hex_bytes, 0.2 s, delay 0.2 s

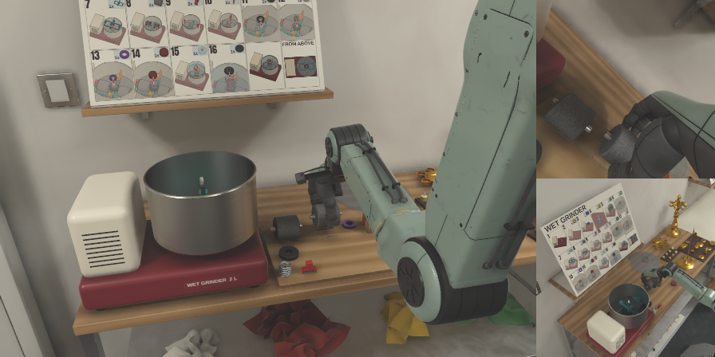R 128 494 839, 11 99 6, -20 -3 98, 51, tips 20 20 149, 30 91 150, 8 91 150, -13 51 67. Base. Camera 562, -1 43 90, 100 3 0

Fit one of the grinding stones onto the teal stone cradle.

8747D35BB800800800AE2800800800800800800800800800800800800800800800
